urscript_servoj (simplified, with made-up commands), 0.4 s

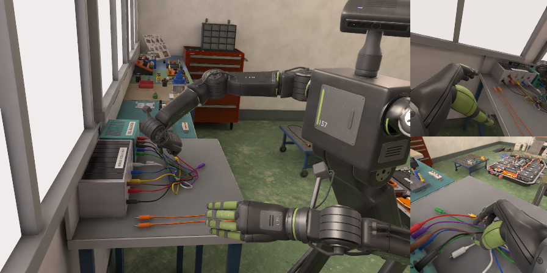R joints 87 37 -117 59 -96 111 27, 471 -459 66, 5 -58 -81, -99 -10 1, 11, tips 14 31 124, 21 63 126, 5 50 91, -10 42 60, -21 41 54. L joints 32 50 -27 99 102 -42 14, 526 162 191, -2 -85 -53, -96 17 -23, 96, tips 15 12 123, 21 -106 124, 4 -106 125, -13 -107 122, -28 -104 102. Torso joints 456. Base. Camera 872 685 602, -42 -83 -36, -90 42 6
right: servoj([1.5135, 0.6408, -2.0360, 1.0258, -1.6703, 1.9306, 0.4652])
right: rq_move(226)
right: set_thumb([0.014, 0.031, 0.124])
right: set_index([0.021, 0.063, 0.126])
right: set_middle([0.005, 0.050, 0.091])
right: set_ring([-0.010, 0.042, 0.060])
right: set_little([-0.021, 0.041, 0.054])
left: servoj([0.5504, 0.8768, -0.4685, 1.7342, 1.7759, -0.7393, 0.2444])
left: rq_move(0)
left: set_thumb([0.015, 0.012, 0.123])
left: set_index([0.021, -0.106, 0.124])
left: set_middle([0.004, -0.106, 0.125])
left: set_ring([-0.013, -0.107, 0.122])
left: set_little([-0.028, -0.104, 0.102])
set_torso([0.456])
set_base([0.000, 0.000, 0.0000])

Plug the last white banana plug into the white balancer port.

right: servoj([1.5688, 0.7047, -2.0351, 1.1461, -1.7219, 1.8590, 0.2352])
right: set_thumb([0.014, 0.030, 0.124])
right: set_index([0.021, 0.062, 0.126])
right: set_middle([0.005, 0.050, 0.096])
right: set_ring([-0.010, 0.042, 0.059])
set_base([0.000, 0.000, -0.0002])
